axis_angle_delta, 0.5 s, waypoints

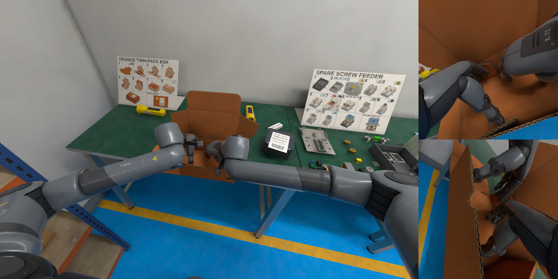R 568 52 820, 22 -12 -97, 61 79 4, 70, tips 15 2 123, 27 87 125, 6 89 124, -16 90 121. L 559 151 852, -1 -15 -99, -100 -7 2, 96, tips 18 14 121, 29 -108 122, 6 -107 124, -18 -108 120. Base. Head 9 43. Camera 129 13 1353, 72 12 -68, 16 -99 0

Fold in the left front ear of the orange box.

right position: 0.0 -0.2 -1.1; rotation: -0.50 0.86 0.06 0.6; gripper: 6.8; thumb: 0.2 0.2 0.0; index: 0.0 0.1 0.0; middle: 0.0 0.0 0.0; ring: 0.0 0.0 0.0
left position: 0.1 -0.5 -0.2; rotation: -0.74 0.61 -0.28 0.2; thumb: 0.0 0.8 -0.4; index: 0.0 0.4 0.1; middle: 0.0 0.1 0.0; ring: 0.0 0.0 0.0
base: 0.0 0.0 0.0
head: 0.2 0.0
